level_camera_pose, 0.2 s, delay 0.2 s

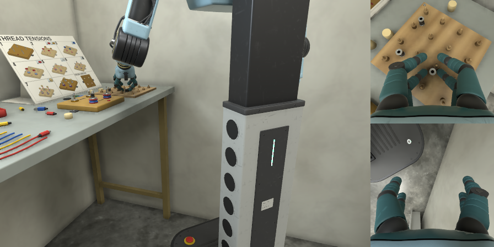R 356 548 1037, -8 98 20, 1 -20 98, 112, tips 19 -66 131, 19 66 131, -19 66 131, -19 -66 131. L -281 198 1168, -18 77 62, 96 0 28, 18, tips 19 17 131, 19 -17 131, -19 -18 131, -19 18 131. Base. Camera 1076, 0 31 95, 100 1 0
R589637509492598520501480598112t500500500i500500500m500500500r500500500 L430550542482577562596500528018t500500500i500500500m500500500r500500500 B500500500

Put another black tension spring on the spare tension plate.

L430550542482577562596500528004t500493498i500509497m500508498r500491498
